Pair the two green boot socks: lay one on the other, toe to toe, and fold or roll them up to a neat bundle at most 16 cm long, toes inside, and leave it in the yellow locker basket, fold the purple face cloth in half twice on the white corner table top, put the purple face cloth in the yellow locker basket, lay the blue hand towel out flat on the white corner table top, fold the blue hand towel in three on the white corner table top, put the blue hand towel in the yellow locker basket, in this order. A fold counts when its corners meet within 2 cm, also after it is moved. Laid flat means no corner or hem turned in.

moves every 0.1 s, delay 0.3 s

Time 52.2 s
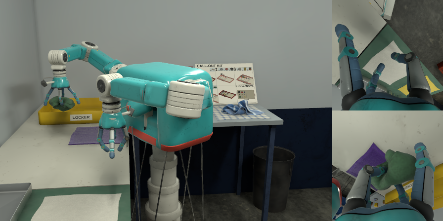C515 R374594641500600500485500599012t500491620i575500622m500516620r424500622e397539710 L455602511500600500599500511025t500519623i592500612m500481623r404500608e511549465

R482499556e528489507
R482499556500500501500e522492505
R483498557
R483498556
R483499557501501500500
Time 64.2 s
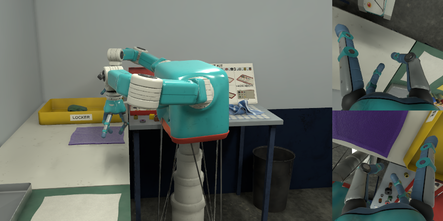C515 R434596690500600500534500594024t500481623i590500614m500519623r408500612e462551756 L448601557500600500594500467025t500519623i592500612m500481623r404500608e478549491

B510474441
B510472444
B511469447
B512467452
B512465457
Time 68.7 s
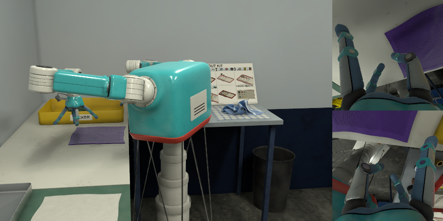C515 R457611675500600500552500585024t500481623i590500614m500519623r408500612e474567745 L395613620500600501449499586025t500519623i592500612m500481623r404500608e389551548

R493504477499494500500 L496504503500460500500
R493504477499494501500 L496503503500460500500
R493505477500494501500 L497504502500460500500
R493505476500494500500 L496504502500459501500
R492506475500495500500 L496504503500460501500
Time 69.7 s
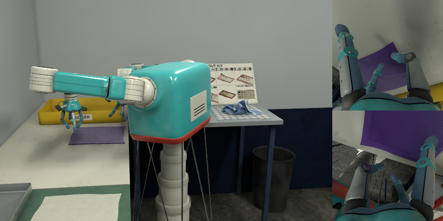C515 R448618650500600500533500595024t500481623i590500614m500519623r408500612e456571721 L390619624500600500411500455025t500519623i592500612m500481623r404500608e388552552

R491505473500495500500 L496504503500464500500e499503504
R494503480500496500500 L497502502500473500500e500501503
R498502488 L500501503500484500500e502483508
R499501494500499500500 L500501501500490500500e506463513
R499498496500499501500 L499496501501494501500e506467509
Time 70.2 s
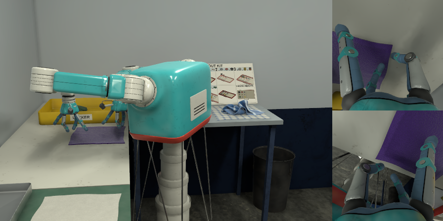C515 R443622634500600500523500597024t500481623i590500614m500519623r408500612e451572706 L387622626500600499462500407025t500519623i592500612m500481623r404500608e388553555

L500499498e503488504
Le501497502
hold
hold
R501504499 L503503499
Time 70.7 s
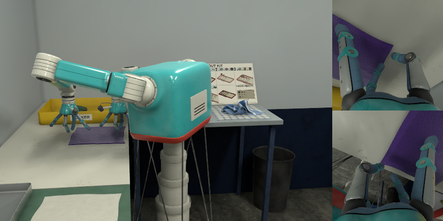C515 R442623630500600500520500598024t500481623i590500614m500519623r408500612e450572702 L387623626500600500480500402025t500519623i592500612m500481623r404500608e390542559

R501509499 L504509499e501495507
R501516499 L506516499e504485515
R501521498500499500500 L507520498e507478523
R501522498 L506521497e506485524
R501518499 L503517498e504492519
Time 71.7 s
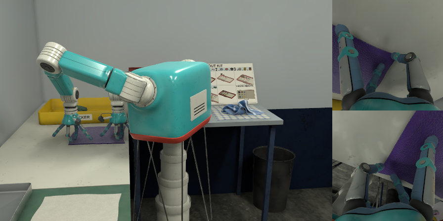C515 R442635630500600500519500598024t500481623i590500614m500519623r408500612e451579701 L389635625500600500480500402025t500519623i592500612m500481623r404500608e392534571

hold
hold
hold
R501499500 L501499500
R501500500 L501501500
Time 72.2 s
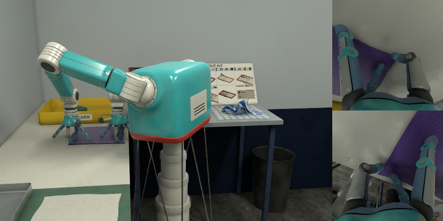C515 R442637630500600500519500598024t500481623i590500614m500519623r408500612e451580701 L389636625500600500480500402025t500519623i592500612m500481623r404500608e392534571

R501501500 L501502500
R501502500 L501502500
R501502499 L501501500
R501502499 L501501499
R501502500 L501502499
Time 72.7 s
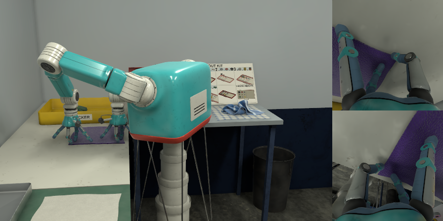C515 R442637630500600500519500598024t500481623i590500614m500519623r408500612e452580701 L389637625500600500480500402025t500519623i592500612m500481623r404500608e392535572

R500502500m500501500 L501502499
L500502499
hold
R501501499t500505500i506500495m500497501 Lt500495500m500503501
hold
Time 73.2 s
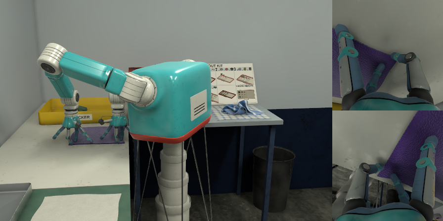C515 R442638630500600501519500598023t500481623i590500614m500518622r408500612e452580701 L389638626500600500480500402024t500519623i592500612m500482622r404500608e392535572

R501501499499500500500 Lt500495500m500503501
Rt500505500m500497501 L501502498t500495500m500503501
Rt500505500m500498501 Lt500495500m500503501
Rm500498501 Lt500495500m500503501
Rt500505500m500498501 Lt500495500m500503501
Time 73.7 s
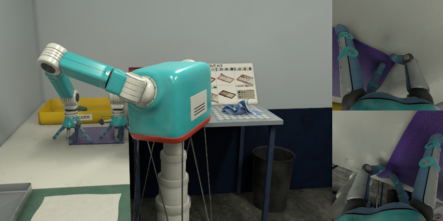C515 R442639630500600500519500598015t500485623i595500610m500514622r408500612e452581701 L389638626500600500480500402016t500514623i592500612m500485622r404500608e392535572

R500502500t500505500m500498501 Lt500495500m500504501
Rt500505500m500498501 Lt500495500
R500501499t500505500m500502502 L500502498t500495500m500499501
Rt500506499m500503501 L500502498m500498500
Rt500513492i499500501m500486492r497500497 Lt500487492i503500497m500518490r502500502
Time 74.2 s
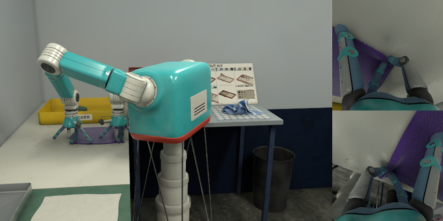C515 R442639630500600500519500598004t500492623i596500609m500509622r408500612e452581701 L389638626500600501480500402004t500508623i592500612m500490623r404500608e392535572

Rt500523482i497500503m500470478r499500500 L500502499t500477482i501500499m500533475r504500504
Rt500529473i494500505m500461464r502500502 Lt500471473i498500502m500541461r505500504
Ri493500505r504500503 Li496500503r505500504
Rt500528475i494500504m500463465r505500504 Li496500503r505500504
Ri495500504r505500504 Li496500503r505500504
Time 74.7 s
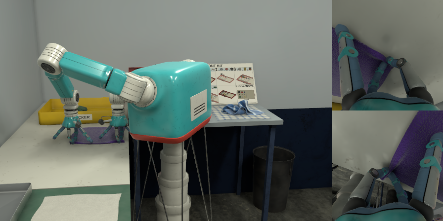C515 R442639630500600500519500598001t500495623i595500610m500510622r408500612e452581701 L389638626500600500480500402001t500505623i592500613m500490623r405500610e392535572

Ri494500504r505500503 Li496500502m500539462r506500504
Rr503500502 Li497500502r506500504
R501498501 L500498500r505500503e502496505
R501493503i496500502r503500502 L500494501i496500502r505500503e503493504
R500487506i496500502 L500487504i497500502e503493501
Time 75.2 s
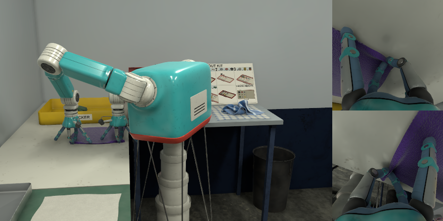C515 R442639630500600500519500598000t500496623i587500616m500509621r414500617e452581701 L389638626500600500480500402001t500505623i586500617m500490623r413500616e392535572

R500481508501500500500i496500502r502500501 L500481507r504500502e503492499
R500481508i496500502 L500480507i497500501e503492499
R500485506i496500502r501500500 L500484505i499500500r502500501e503493500
R501491503r502500501 L500490503r503500501
R501495501r503500501 Li497500501
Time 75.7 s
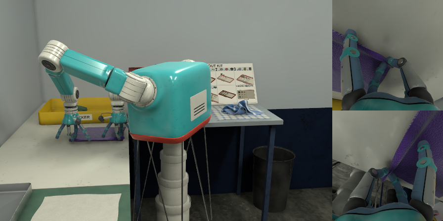C515 R442634632500600500519500598000t500496623i580500620m500509621r418500619e452578703 L389634627500600500480500402001t500505623i582500619m500490623r419500620e393532573

Ri498500501r504500502
L501499500i496500502r502500501
Ri499500500r504500502 Li497500501
R500497502 L501497503
R500494507 L500494508
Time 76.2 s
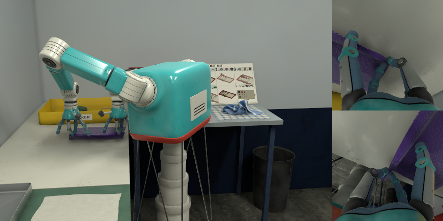C515 R442630634500600501520499598000t500496623i576500622m500509621r421500620e452576705 L389629629500600500480500402001t500505623i578500621m500490623r423500621e394530573

R500489517 L500488517500500499500
R500484526499501500500 L500482527
R500481534 L500480535
R500483539500500500500 L500482540
R499487541 L500487542
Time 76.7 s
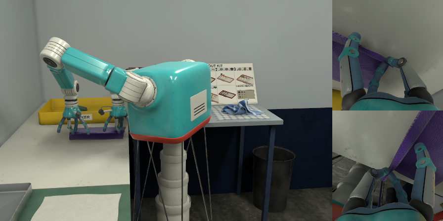C515 R441628638500600501520499598000t500496623i575500622m500509621r424500622e452574709 L389627633501600500480500402001t500505623i575500622m500490623r425500622e394530575

R499494542 L500494543
R499502542 L500502542
R499510541 L499510541
R499516536 L499516536
R500520530 L500520530
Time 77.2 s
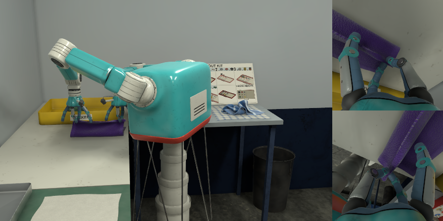C515 R440621658500600500520500598000t500496623i575500622m500509621r424500622e460570728 L388620654501600500480500402001t500505623i575500622m500490623r425500622e397533590

R500520523 L500520523
R500519517 L501519517
R500515511 L501515511
R501510506 L500510507
R501505504t500526478i502500499m500465470r498500499 L500505505t500474477i502500499m500537466r498500499
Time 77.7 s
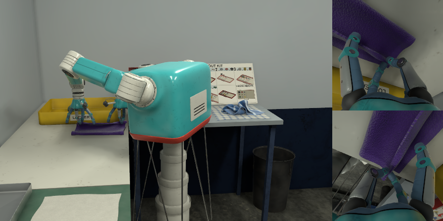C515 R440630677501600500520500598000t500496623i575500622m500509621r424500622e472574742 L387629672501600499480500402001t500505623i575500622m500490623r425500622e402547607

R501501503t500515489i509500495m500476485r490500495 L501501503t500485488i509500496m500525483r490500495
R501499503t500497498i514500492m500496498r486500492 L501499503t500502498i516500491m500505497r485500491
R501498503t500492500i516500490m500504501r482500488 L501498503t500508500i515500491m500496501r485500490
R502498503t500489500i514500490m500509502 L502498503t500511500i511500492m500491501r487500490
R502498503t500490500m500510502r493500494 L502498503t500510500i508500493m500490501
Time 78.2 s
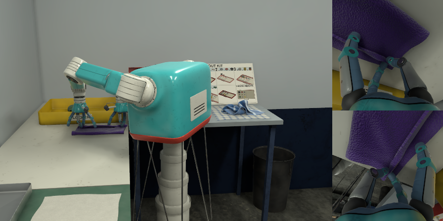C515 R440635681500600500520500598000t500495623i577500621m500509622r422500621e474577744 L387635676501600500480500402001t500505623i577500621m500491622r422500621e404553612

R501498503t500491500i505500496m500509501r496500497 L502498503t500508500m500491500r495500496
R501498503t500496500m500505500 L501498503t500504500m500495500
R501499502m500502500 L501498502t500501500i501500499
Lr499500500
Li500500501
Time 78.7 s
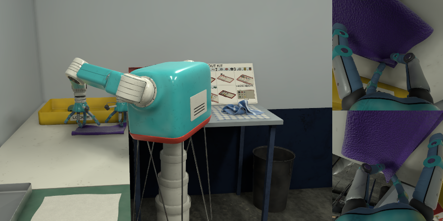C515 R440635683500600500520500598022t500482623i595500609m500517623r405500610e476577745 L388634678501600500480500402021t500518623i594500610m500483623r405500609e405553613

R501498500
Li501500500
R502495501m500501500 L500496500t500501500m500499500
R503491502 L500490499
R506481506500500501500m500500501 L500480498500503500500t500506500m500494500
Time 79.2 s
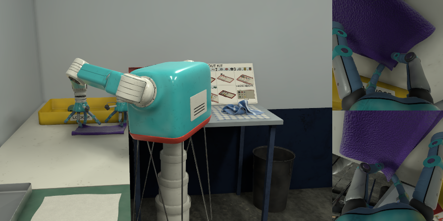C515 R440635683501600500520500598025t500480623i596500608m500519623r404500609e476577746 L388634679501600500480500402025t500519623i596500608m500481623r403500608e405554614

R511469512m500499500 L500468496500508500500
R517462520m500499500 L499462495500517500500
R523462527 L498462494501528500500
R527471531 L498471493501536500500
R529481534 L497482493500539500500
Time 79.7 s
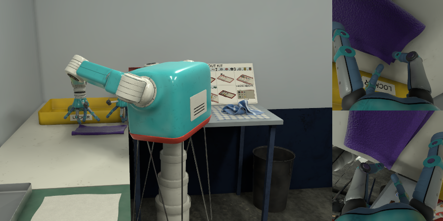C515 R443627686500600500520500598026t500480623i596500608m500520624r404500609e479572749 L388627678501600500475500403033t500524623i596500609m500477623r404500608e405549612

R532486537 L497493492500540500500
R533484538 L497500491500540500500
R532479538501500500500 L497506491500539500500
R531476536 L498512492501534500500
R526477531 L498515493500527500500
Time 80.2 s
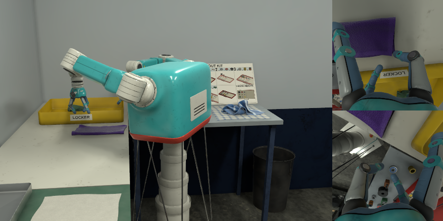C515 R457614704499600500520501598025t500480623i596500608m500519623r404500609e501561761 L386614675501600500422501437037t500525623i596500609m500475623r404500608e402543606

R519481522 L498513494500519501500
R510488512 L499508497500510501500
R504494505 L500503498500504500500
hold
L501499500
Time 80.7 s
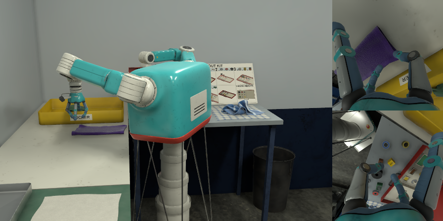C515 R472602722499600500520500598025t500480623i596500608m500519623r404500609e532549764 L384621671500600500400500491037t500525623i596500609m500475623r404500608e398547602

hold
L501501500
L501506501500500498500
L501512502500501497500
L502519504500502496500
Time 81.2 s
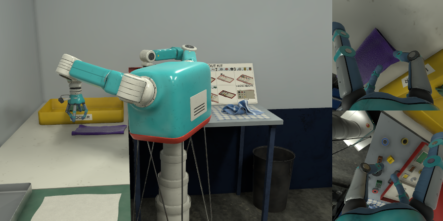C515 R472601723500600500520500598025t500480623i596500608m500519623r404500609e532549764 L384622671500600500400500493037t500525623i596500609m500475623r404500608e398548602

L502522504501501496500
L502520502
L501515500
L501510500
L500505500
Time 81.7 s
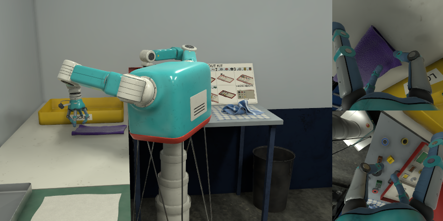C515 R472601723500600500520500598025t500480623i596500608m500519623r404500609e532549764 L385630672506600500400506494037t500525623i596500609m500475623r404500608e399555605

hold
hold
hold
L501499500
L501501500
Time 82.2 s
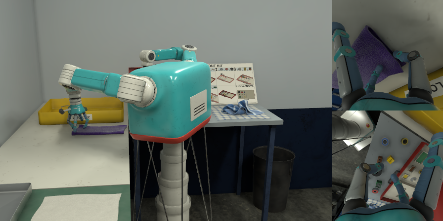C515 R472601723500600500520500598025t500480623i596500608m500519623r404500609e532549764 L385635672506600501400506494037t500525623i596500609m500475623r404500608e399558605

L501503499
L501504499
L501504499
L501503500
L501503500
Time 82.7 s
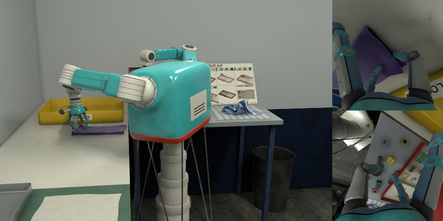C515 R472601723500600500520500598025t500480623i596500608m500519623r404500609e532549764 L385636672506600501400506494037t500525623i596500609m500475623r404500608e399559605

L501504499m500499501
hold
hold
L501503499499500500500t500496500m500503501
hold
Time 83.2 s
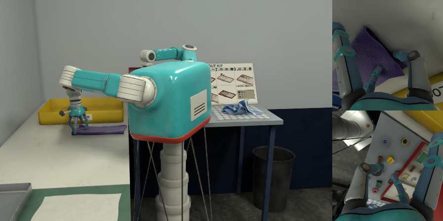C515 R472601723499600500520500598025t500480623i596500608m500519623r404500609e532549764 L385638673506600501400506494036t500525623i596500609m500475622r404500608e399560606

hold
Lt500496500m500498501
Lt500496501
L499504499
Lt500496500
Lt500495500m500498501
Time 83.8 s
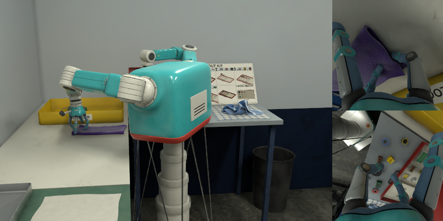C515 R472601723499600500520500598025t500480623i596500608m500519623r404500609e532549764 L385638673507600501400507494030t500521623i596500609m500477622r404500608e399560606

L501503499t500495500
Lt500495500
Lt500495500
Lt500495500
L500503499t500495500
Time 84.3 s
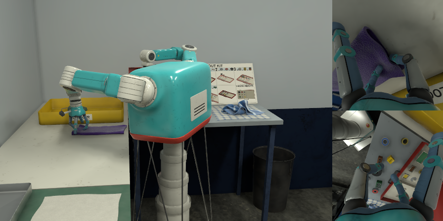C515 R472601723500600500520500598025t500480623i596500608m500519623r404500609e532549764 L385638673507600501400507494024t500514623i596500609m500476622r404500608e399560606

Lt500495500
L501504499t500495500
Lt500495500m500498501
L500503499t500495500
Lt500495500m500497502
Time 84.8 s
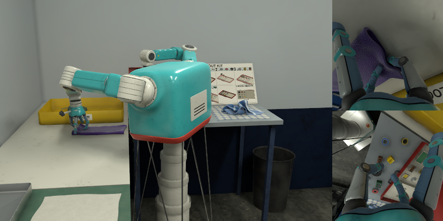C515 R472601723499600500520500598025t500480623i596500608m500519623r404500609e532549764 L385638673507600501400507494017t500507623i596500609m500476622r404500608e399560606

Lt500489492i499500501m500514495r502500502
Lt500480482i497500503m500530484r504500504
Lt500474474i494500505m500540472r505500504
L501503500t500477478i493500505m500536475r506500505
Li494500504r505500504
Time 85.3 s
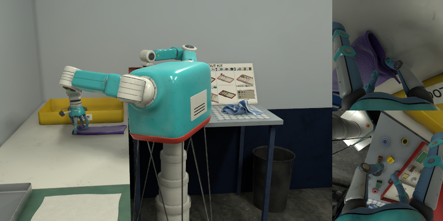C515 R472601723500600500520500598025t500480623i596500608m500519623r404500609e532549764 L385638672507600501400507494006t500497621i595500609m500478621r404500609e399561606

Li495500504r505500504
Li494500504r505500504
Lr504500503
hold
L501499499i496500502
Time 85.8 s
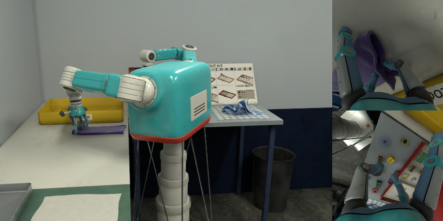C515 R472601723499600500520500598025t500480623i596500608m500519623r404500609e532549764 L385639673507600500400507494003t500496619i588500615m500479620r411500615e399561606

L502494499500500501500i496500502
L505486499500500502500i496500502
L508478499500500504500t500478479i496500502
L508477500500500505500
L506481500i497500501
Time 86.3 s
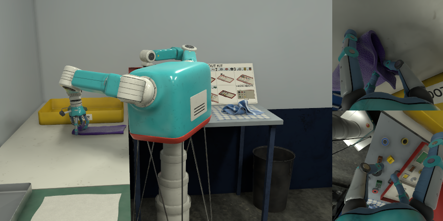C515 R472601723500600500520500598025t500480623i596500608m500519623r404500609e532549764 L385638672506600500400506494003t500496619i581500619m500480620r415500617e399560606

L504489499500500502500
L502494499i498500501
hold
hold
L500499500
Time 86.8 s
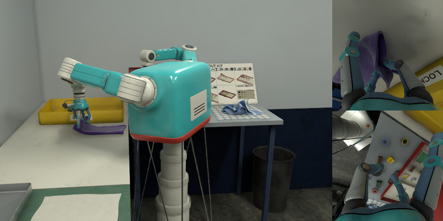C515 R472601723500600500520500598025t500480623i596500608m500519623r404500609e532549764 L388629672500600500400500494003t500497620i576500621m500480620r415500617e399551604

hold
hold
hold
L506495500
L513491501
L524485501499501500500
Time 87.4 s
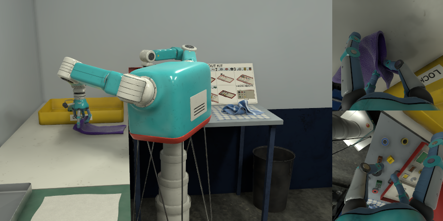C515 R472601723500600500520500598025t500480623i596500608m500519623r404500609e532549764 L388629672500600500400500494003t500497620i575500622m500480620r415500617e399551604

L533481502
L539481502
L542485502
L544494502
L543503502
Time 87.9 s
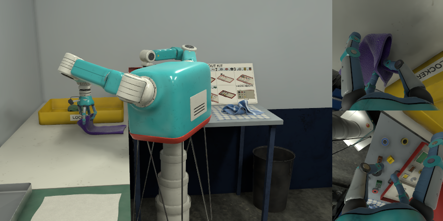C515 R472601723500600500520500598025t500480623i596500608m500519623r404500609e532549764 L400622673500600499400500495003t500497620i575500622m500480620r415500617e401544605

L539512502
L533517501500501500500
L525518501
L518517501
L512513500
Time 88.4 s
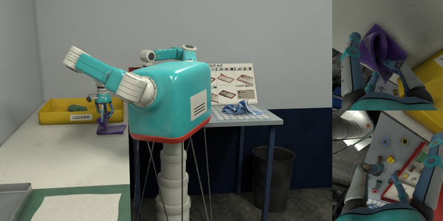C515 R472601723500600500520500598025t500480623i596500608m500519623r404500609e532549764 L420623674500600499400500495003t500497620i575500622m500480620r415500617e405541609

L507508500
L505503500
L504500500t500479481m500532478r501500500
L504498500t500482485m500528483
L504498500t500484487m500526486
